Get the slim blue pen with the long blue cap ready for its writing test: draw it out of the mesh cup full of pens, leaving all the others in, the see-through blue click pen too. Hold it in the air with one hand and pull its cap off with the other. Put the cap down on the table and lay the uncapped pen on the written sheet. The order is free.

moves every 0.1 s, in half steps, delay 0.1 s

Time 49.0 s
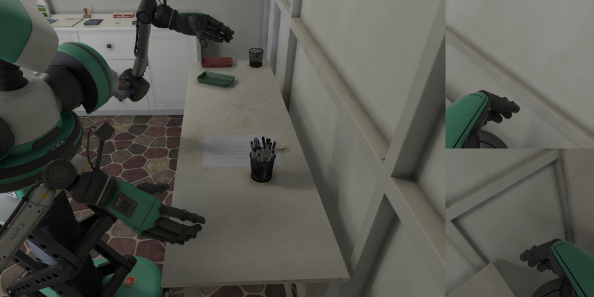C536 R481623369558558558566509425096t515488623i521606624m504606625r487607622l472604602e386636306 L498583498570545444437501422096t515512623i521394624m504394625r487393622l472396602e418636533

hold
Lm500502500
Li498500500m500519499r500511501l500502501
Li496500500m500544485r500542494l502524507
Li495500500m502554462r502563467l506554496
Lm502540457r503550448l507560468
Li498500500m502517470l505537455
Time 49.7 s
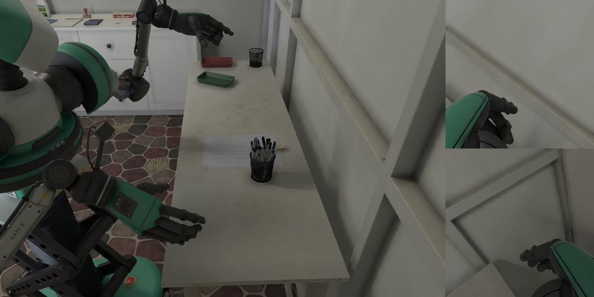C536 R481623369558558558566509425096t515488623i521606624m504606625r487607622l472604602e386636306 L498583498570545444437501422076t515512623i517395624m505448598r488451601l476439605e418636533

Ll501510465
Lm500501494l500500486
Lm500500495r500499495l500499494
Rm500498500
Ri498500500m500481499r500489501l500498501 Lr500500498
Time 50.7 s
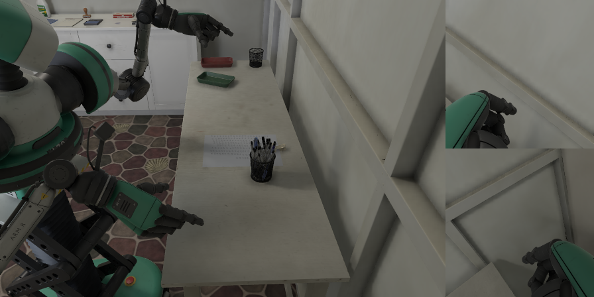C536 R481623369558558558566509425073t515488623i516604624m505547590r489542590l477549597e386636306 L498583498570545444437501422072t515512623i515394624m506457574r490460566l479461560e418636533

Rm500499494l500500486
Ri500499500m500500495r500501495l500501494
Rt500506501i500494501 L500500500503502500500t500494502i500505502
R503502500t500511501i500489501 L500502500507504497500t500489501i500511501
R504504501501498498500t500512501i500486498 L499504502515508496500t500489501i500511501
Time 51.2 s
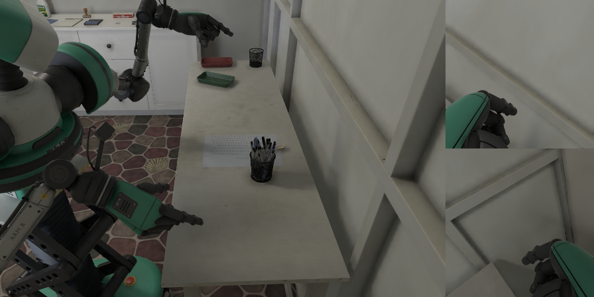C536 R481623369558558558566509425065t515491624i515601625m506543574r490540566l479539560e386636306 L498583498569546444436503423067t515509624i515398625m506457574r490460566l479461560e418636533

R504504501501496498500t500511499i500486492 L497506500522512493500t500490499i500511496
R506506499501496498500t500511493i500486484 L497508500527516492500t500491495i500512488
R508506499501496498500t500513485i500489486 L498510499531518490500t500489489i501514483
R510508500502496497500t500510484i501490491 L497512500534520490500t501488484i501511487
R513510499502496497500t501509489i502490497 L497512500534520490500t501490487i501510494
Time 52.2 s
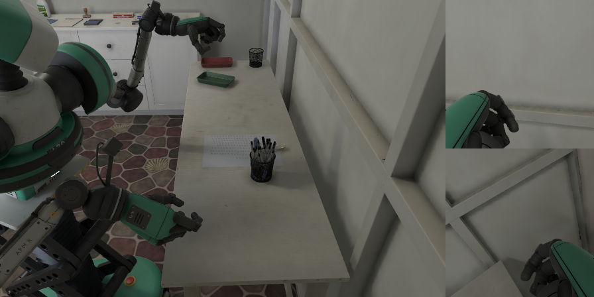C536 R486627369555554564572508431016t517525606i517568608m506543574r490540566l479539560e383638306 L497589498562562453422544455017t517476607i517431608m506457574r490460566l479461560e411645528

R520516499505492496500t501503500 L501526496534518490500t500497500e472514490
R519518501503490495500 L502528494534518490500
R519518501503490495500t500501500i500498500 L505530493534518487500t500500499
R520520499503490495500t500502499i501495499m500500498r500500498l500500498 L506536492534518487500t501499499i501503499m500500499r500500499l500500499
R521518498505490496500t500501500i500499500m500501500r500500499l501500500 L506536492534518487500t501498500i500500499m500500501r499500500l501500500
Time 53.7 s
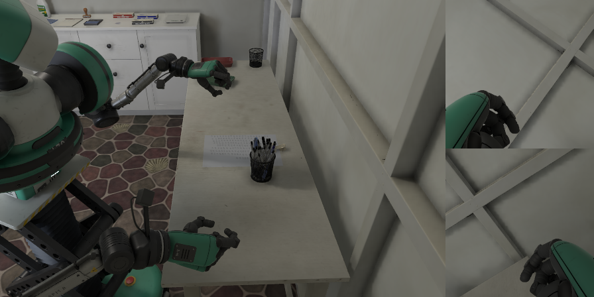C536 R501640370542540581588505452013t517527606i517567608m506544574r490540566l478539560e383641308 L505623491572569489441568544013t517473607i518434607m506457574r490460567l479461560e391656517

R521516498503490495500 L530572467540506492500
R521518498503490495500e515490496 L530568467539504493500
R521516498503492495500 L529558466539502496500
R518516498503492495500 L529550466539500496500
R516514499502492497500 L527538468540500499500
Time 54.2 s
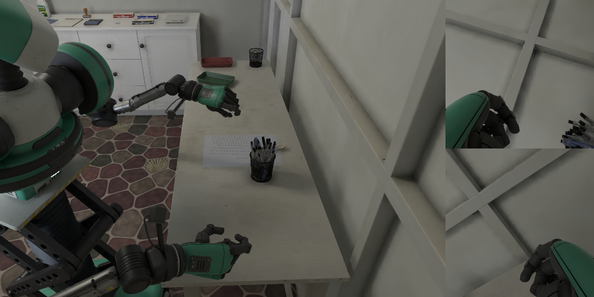C536 R507645370536536586592503460013t517527606i517567608m506544574r490540566l478539560e387640308 L513641483576564512447550569013t517473607i518434607m506457574r490460567l479461560e391656517

R516514499502494497500 L525530468539500503500
R516512499502494497500 L522520472540500506500
R513512499502494497500 L520512472540500506500
R511508498502496497500 L520510475540500506500
R510508500504496498500 L521512478539500508500
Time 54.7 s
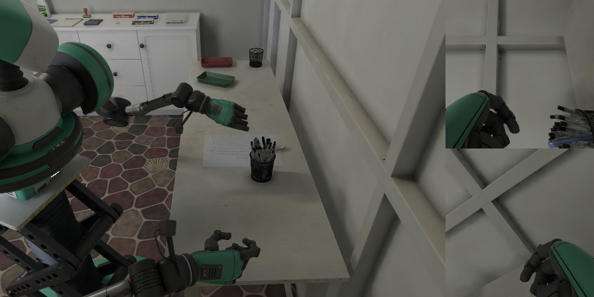C536 R510648370532533589594501466013t517527606i517567608m506544574r490540566l478539560e390640310 L519648476574558534446521582013t517473607i518434607m506457574r490460567l479461560e403656518

R509508501501496498500 L526526487534500507500
R507508500501496498500e508500506 L531544497525502506500
R506504502e508500503 L530552506513502502500
R504502501501498498500 L522546511504500501500
R502502501 L511530508
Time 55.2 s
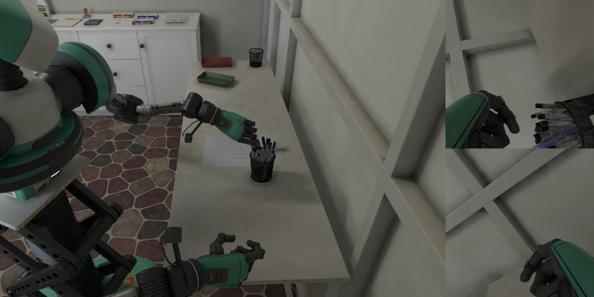C536 R512650370530531590595500469013t517527606i517567608m506544574r490540566l478539560e393641312 L526656475572552546446500584013t517473607i518434607m506457574r490460567l479461560e414654519

R501500498 L505510503
hold
L500500500
hold
L500500503t500499499
L507498507t501497499i500502500m500500499r500500499l500500499
L514500515t501498500m500499500l499500500
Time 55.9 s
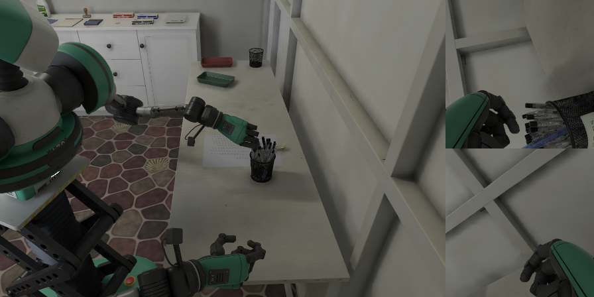C536 R513650370529531590595500469013t517527606i517567608m506544574r490540566l478539560e393642312 L527659476572552546446500584013t517473607i518434607m506457574r490460567l479461560e413655519

L519506518t500497499m500500499l500500499
L518512515t500501500i499500500m500500501l500500501
L513514509t500498499i500503499m500500499l501500500
L506512502t500501501i500500501m500500501
L502508501
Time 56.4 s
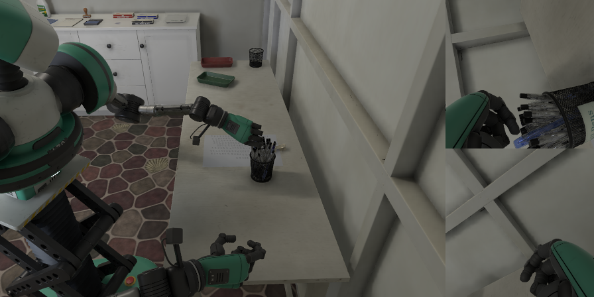C536 R513650370529531590595500469013t517527606i517567608m506544574r490540566l478539560e393642312 L531661479572552546446500584009t517470606i518436607m506457574r490460566l479461560e415654520

Lm500500501
hold
hold
Lt500497500i500504500
Lt500495500i500506500
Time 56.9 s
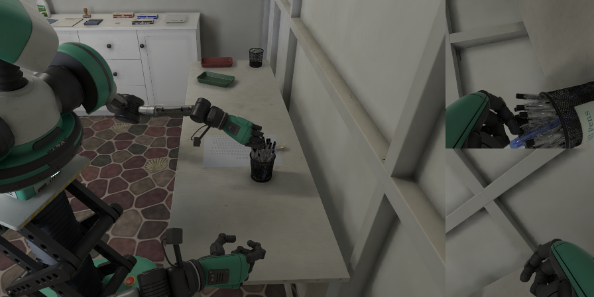C536 R513650370529531590595500469013t517527606i517567608m506544574r490540566l478539560e393642312 L531662479572552546446500584010t517471606i518435608m506457574r490460566l479461559e415654519

hold
Li501506499
Li501506499
Lt500502499i500502498
Lt501498497i501504497m500500498r500499498l500500498
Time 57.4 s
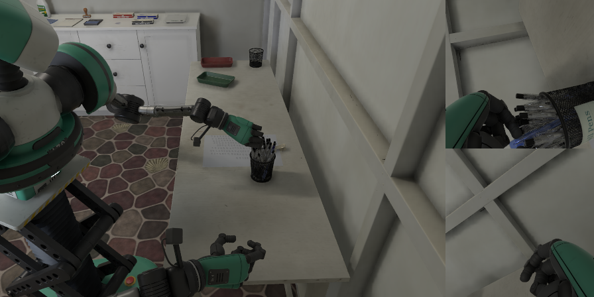C536 R513650370529531590595500469013t517527606i517567608m506544574r490540566l478539560e393642312 L531662479572552546446500584002t517467607i518442609m506457574r490460566l479461559e414654519

Lt501494496i501506496m500500497r500500497
Lt501493497m500500497r500500497l501500497
Lt500493498i501507498m500500497r500500497
Lm500500497r500500497l501500498
Lt500493497m500500497r500500497l500500498
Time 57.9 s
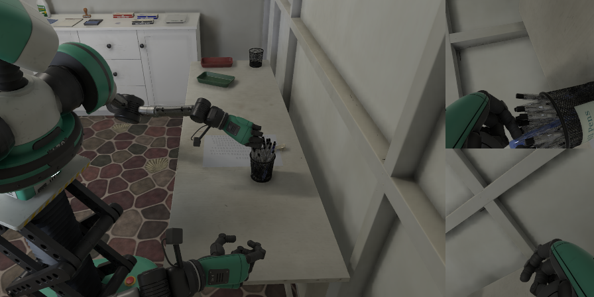C536 R513650370529531590595500469013t517527606i517567608m506544574r490540566l478539560e393642312 L531662479572552546446500584001t518466605i519444607m506457571r490460562l479461556e414654519

Lt500492496i501507497m500500497r500500497l500500498
hold
L500492500m500500497r500499497l500499498
L499480502
L498466503m500500497l500499498
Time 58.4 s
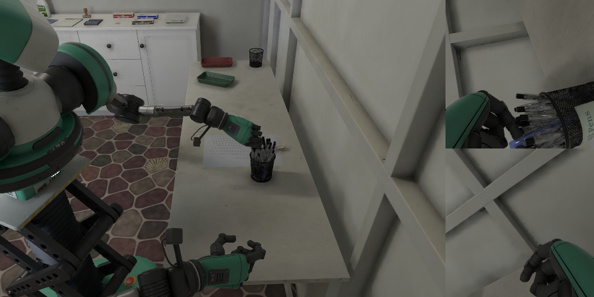C536 R513650370529531590595500469013t517527606i517567608m506544574r490540566l478539560e393642312 L531662479572552546446500584000t518466606i519444608m506457567r490460558l479460553e415654519

L497454505
L497436505t501493497m500499498r499499499l500499499
L497416508
L497400505
L496390502m500499500r500498499e547464513
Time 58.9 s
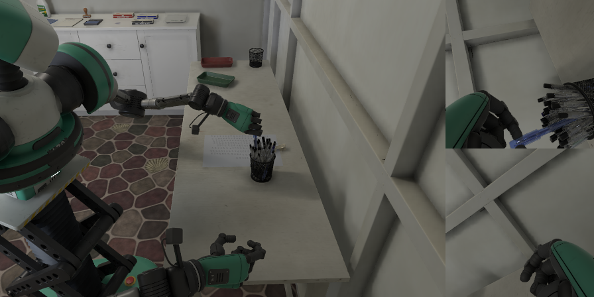C536 R513650370529531590595500469013t517527606i517567608m506544574r490540566l478539560e393642312 L531649481572552546446500584000t518465606i518444608m506456563r490459556l478459551e419650523

L495392487500502500500
L494402467500504500500
L493430437500508500500
L493458412500512500500
L492480397500514500500
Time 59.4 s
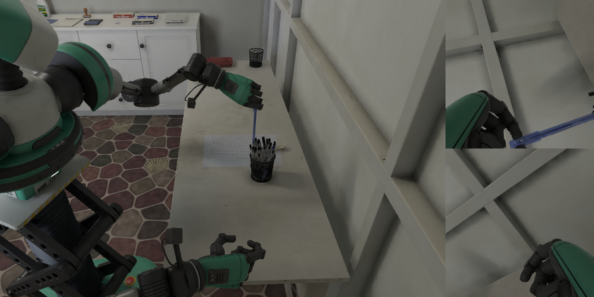C536 R513650370529531590595500469013t517527606i517567608m506544574r490540566l478539560e393642312 L529624474573552544448500586001t518465606i519444608m506455563r490457556l478459551e432640525

L490490393500516500500e558504455
L489496390499516502500e555514443
L491498388500518500500e550518435
L491498388498518499500
L489502390500518500500
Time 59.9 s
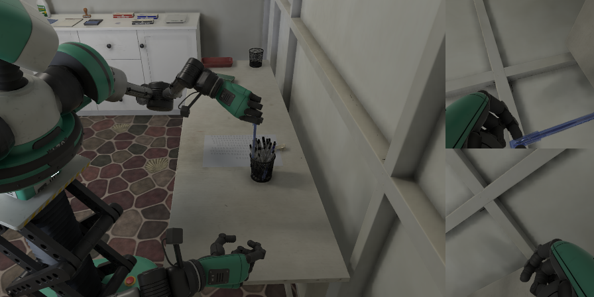C536 R513650370529531590595500469013t517527606i517567608m506544574r490540566l478539560e393641312 L528621447578552534460500592001t518465606i519444608m506455563r490457556l478459551e447640513

R501500508 L489500390498516499500
R507500522 L489502390500516500500
R512500538 L489502390499516502500
R518498551 L490502393499518502500
R519498557 L492500397498518499500
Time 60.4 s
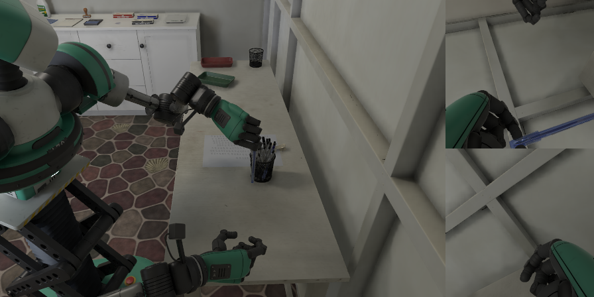C536 R514650374529531591595500469013t517527606i517567608m506544574r490540566l478539560e395642314 L525622418582552523473499596001t518465606i519444608m506455563r490457556l478459551e457642495

R519500560 L490500403498516499500
R516500553 L493500419498512499500
R513500544 L493500441500510500500
R509498529 L497500466
L498498486
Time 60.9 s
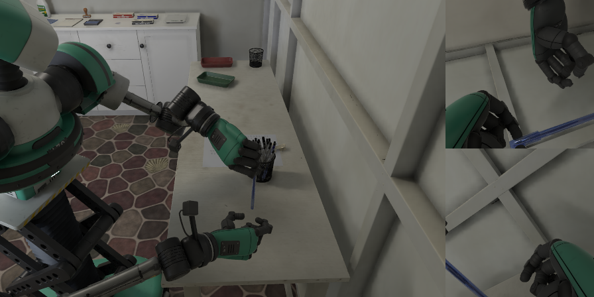C536 R518650387529531591595500469013t517527606i517567608m506544574r490540566l478539560e402643319 L523622396584552513485499599001t518465606i519444608m506455563r490457556l478459551e462642479

hold
hold
hold
R501500513t500503500i500497500
R503500527500500503500t500503499i500497499
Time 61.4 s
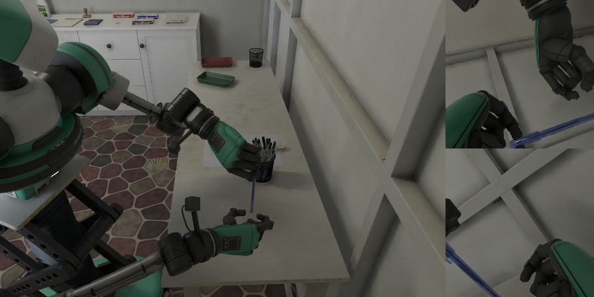C536 R519650389530531590595500469013t517527606i517567608m506544574r490540566l478539560e403644320 L523622394584552512486499599001t518465606i519444608m506455563r490457556l478459551e462642478

R504500539t500502500i500498500
R506500541500500503500t500501499i500498499
R506500533t501504498i501495498m500500498r500501498l500500498
R505500521t500499500i500499500m500500501r499500500l501500500
R503500510t500499501i500501501m500500501r500500501
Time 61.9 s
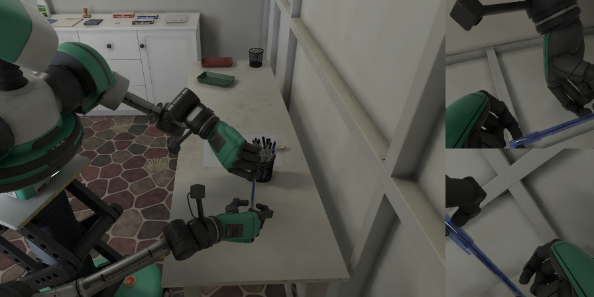C536 R520650397529531591595501469006t518532605i518562607m506543573r490541565l478539559e406646325 L523622394584552512486500599001t518465606i519444608m506455563r490457556l478459551e462642478

Rl500500501
R499498502
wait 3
Rt500503500i500497500
Rt500505500i500495500
Ri500495500
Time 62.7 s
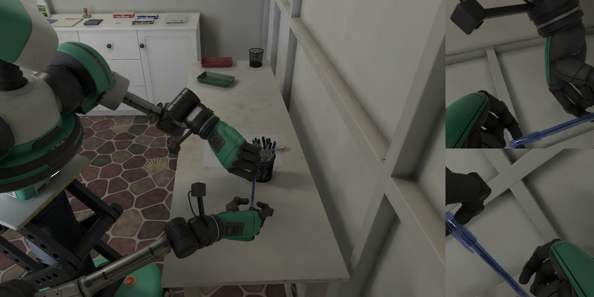C536 R520650398529531591595501469006t517532606i518562608m506543574r490540566l478539560e406646326 L523622394584552512486500599001t518465606i519444608m506455563r490457556l478459551e462642478

Ri501495500
Ri501495500
Rt500501500i501495500
Rt500499500i500499500
Rt500501498i500498498m500500499r500500499
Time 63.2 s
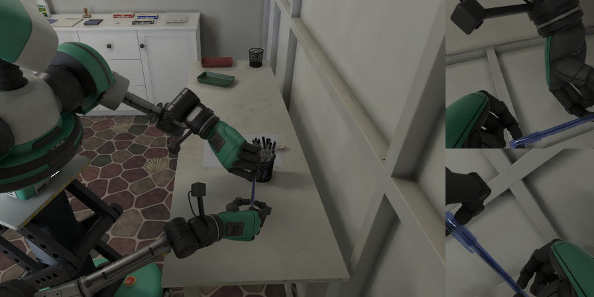C536 R520650398529531591595501469000t517535607i519556609m506543574r490540566l478539560e406646326 L523622394584552512486500599001t518465606i519444608m506455563r490457556l478459551e462642478

Rt501505497i501495496m500500497r500500497l501500497
Rt501507496i501493495
Rt501506497i501494497m500500497r500500497
Rt501507497i501493497m500500497r500500497l501500497 L500500500
Rm500500497r500500497
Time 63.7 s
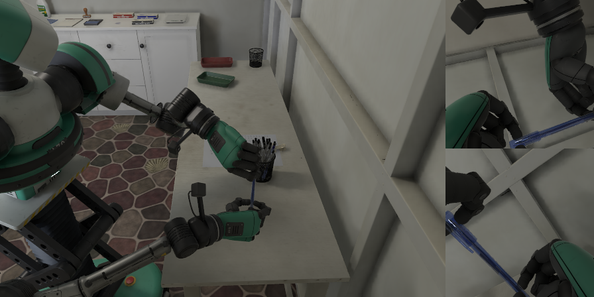C536 R520650398529531591595501469000t518536605i519554607m506543571r490540563l479539557e406646326 L523622394584552512486500599001t518465606i519444608m506455563r490457556l478459551e462642478

Rm500500497r500500497
Rm500500497r500500497l500500498
hold
Rt502513493i503488493m500500497r499501498l500501499 Lt502487494i503513492m500500501r500500501l500500501
Rt503521487i504482486m500501498l500501499 Lt503479488i504520486
Rt503523485i505480484m500501498 Lt503477485i505521483
Ri505479484m500501498r500501499l500501499 Lt504477485i506522483
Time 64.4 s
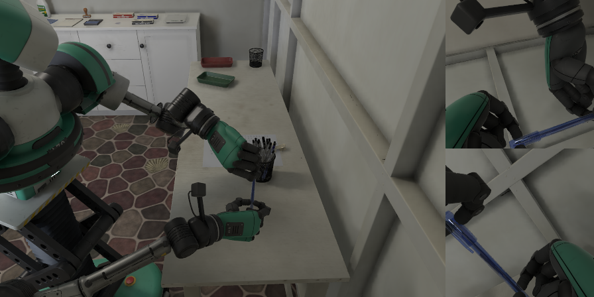C536 R520650398529531591595501469000t518536605i519554607m506544565r490540558l479540553e406646326 L523622394584552512486500599000t518465606i519444608m506455563r490457556l478459551e462642478

Rl500501499 Lm500500499r500500499l500500499
Rr500501499l500501499
Rr500501499
L500498500
L500494500
L500488500
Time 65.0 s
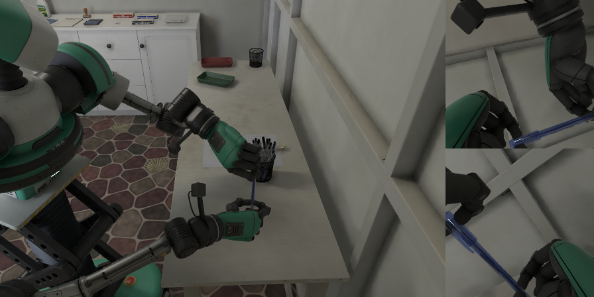C536 R520650398529531591595501469000t517538605i519554608m506545563r490542557l478542551e406646326 L523622394584552513486499599000t518464605i519444608m506455563r490457556l478459551e462642478

L500482500
L498478499
L498476499
L498470499
L500456500
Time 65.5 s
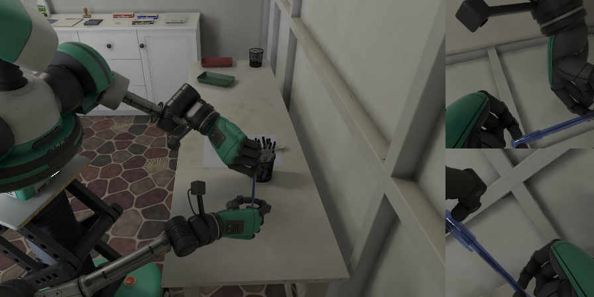C536 R521648398529530591595501469000t518538605i519554607m506545563r490542557l478542551e406646326 L523619394584552513486499599000t520464606i519445608m506455563r490457556l478459551e463640477

L498444499
L498458499
L500468500
L502484501
L500494500
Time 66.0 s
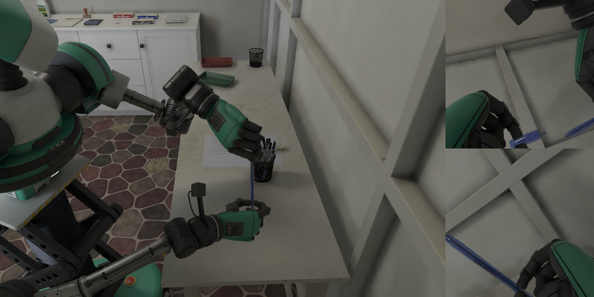C536 R520650398529531591595501469000t517538605i519554607m506545563r490542557l478542551e406646326 L523609394584552512486500599000t519464605i519445608m506455563r490457556l478459551e466635474

hold
hold
R498500499t504518489i504481486r500501499 L504500515t501481489i504520486
R498502499t503515492i503484489 L510500534t501484492i504517489
R498504499499500502500t503513494i503486491 L519506560496498502500t501486493i504515490
R498506499t503511495i503487492 L523514575494494505500t501488494i503514491
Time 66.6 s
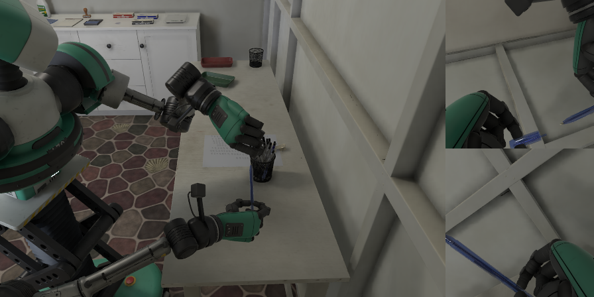C536 R520651398529531591595501469000t517538605i519554608m506545563r490543556l478542551e406646326 L525608398584552512486500599000t518464606i519445608m506455563r490457556l478459551e466635476

R497506498500500503500t503510495i502488492 L523532572490486515500t501489494i503513491
R497508498500500503500i503489493 L516548558483478520500t501489495i502512492
R496510495499500504500t502509495i502489493 L511558540481474523500t502490495i503511493
R496512495t502509496 L508562530480474525500
R495512494499500504500i502490494e499496492 L507560525480474525500t502490496
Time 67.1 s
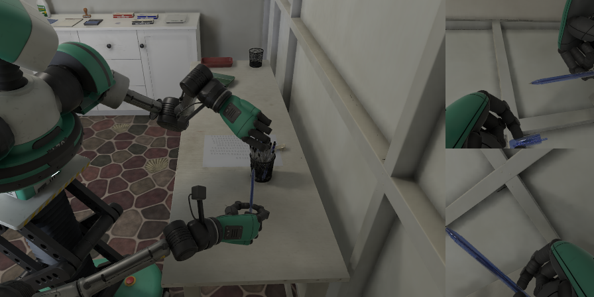C536 R520653397528532590595504469000t517537606i519554608m506545563r490543556l478542551e406646326 L529619413573566517470509595000t517465606i519445608m506455563r490457556l478459551e461641486

R495512494e497496490 L504562522480474525500t502490496i502510494
R495512494499502504500t502509496 L503562520480474525500
R495514494499502504500 L503562520480474525500
R493516495498500506500 L505564521481474523500
R495518497498500506500 L505564521481474523500i502509494
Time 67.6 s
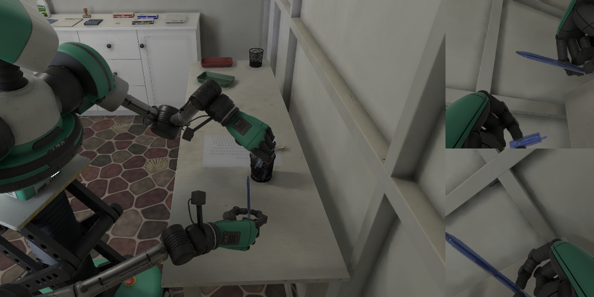C536 R518656396528533590595507468000t517537606i520554608m506545563r490543556l478542551e404646324 L529636418553583517447516583001t517465607i519445608m506455563r490457556l478459551e455648486

R495520497498500506500 L505568521480474525500
R495520497498500506500 L504568522480474525500
R496520499500500507500 L504570522481474523500
R496520502500500507500 L504572522481476523500
R497520505498502506500 L504576525480476525500
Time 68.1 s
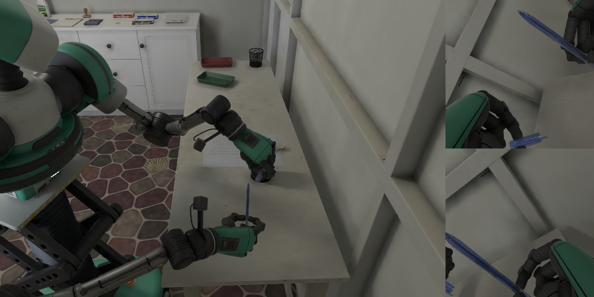C536 R517662395525536590594513468000t517537606i520554608m506545563r490543556l478542551e404647324 L530654423530595511427516566001t517465607i519445608m506455563r490457556l478459551e449655486

R497516505498502506500 L506578526480474525500e469526493
R498514506 L504580525480474525500e468524490
R498514503499500504500 L504582525481474523500
R498514503499500504500 L505588528481474523500
R498514503499500504500 L503594527481476523500
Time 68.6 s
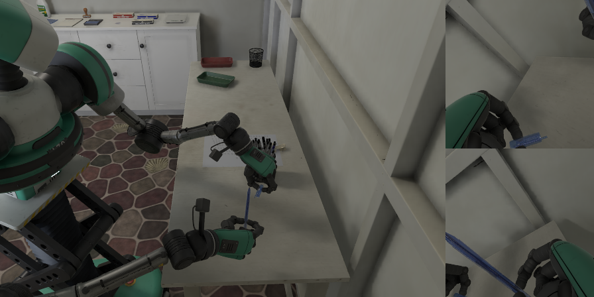C536 R516666396525538589593516467000t517537606i520554608m506545563r490543556l478542551e404648326 L530674429507600498412508546001t517465607i519445608m506455563r490457556l478459551e441661484

R499512504499500504500 L502594521483480520500
R499510504 L502588514488486514500
R499506504499500502500 L501570508495492507500
R498506503499500502500 L500548503
R499504502 L500532500
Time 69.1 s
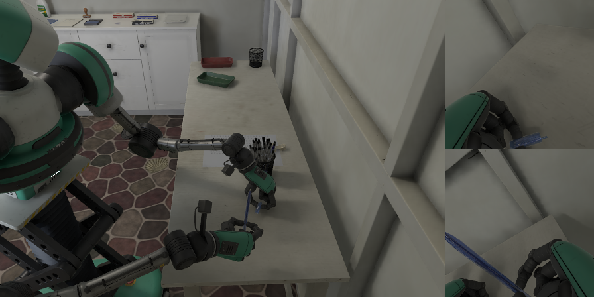C536 R516669397524539589593519467000t517537606i520554608m506545563r490543556l478542551e404648326 L531696433495599487406499534001t517465607i519445608m506455563r490457556l478459551e435664483

R499504502500500503500t503508496 L499526502
L498516499
Li501509496
L500508500
hold
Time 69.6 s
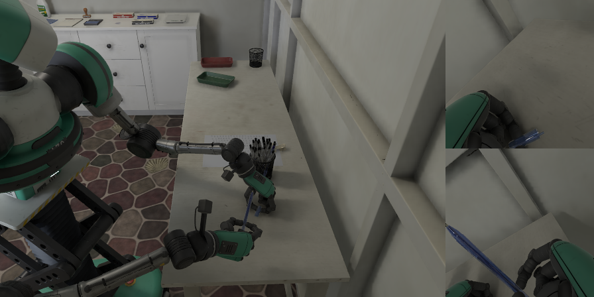C536 R516669398523539589592520467000t518536606i520554608m506545563r490543556l478542551e404648327 L531699433496599487406500534000t517465606i519445607m506455563r490457556l478459551e434665483

hold
hold
hold
R503500500
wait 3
L500504500499500502500t502495498i501504498
L500500500t499500500i500501500
L500494500t500501500i500499500
L500482500t500502500i500499500
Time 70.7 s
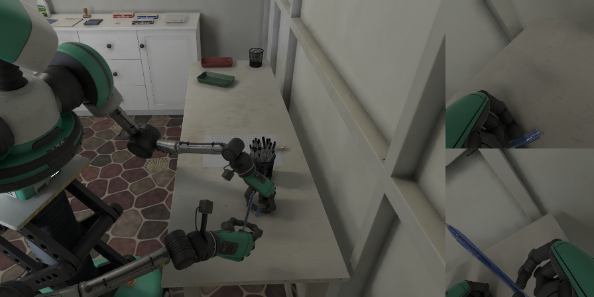C536 R516669397523539589592520467000t518536606i520554608m506545563r490543556l478542551e405648327 L531699433495599486406500534002t517466606i519444608m506455563r490457556l478459551e434665483

L498464499501500498500t500503500i500498499
L496448495502502497500t500503500i500498499
L490440486510510490500t500508500i499490499m500501504r500501504l501501503
L486440475515518482500t500505500i499492500m500501506
L481448467519524477500t500502500m500500506r500503504l501502506
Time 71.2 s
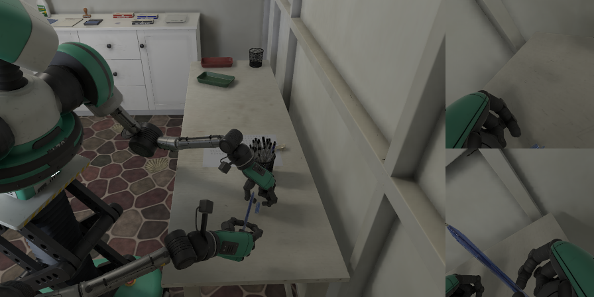C536 R516669398523539589592520467000t518536606i520554608m506545563r490543556l478542551e405648327 L529688431500600491407503538012t517473606i518437607m506456565r490458558l478459553e436664484

L480454466520524475500m500500506r500501505
R500500500 L480460466522526476500m500501505l500500503
L479462468522526476500m500501504r500500504l500500502
L479464468520524475500l500500502
L477464467520524475500r500500502
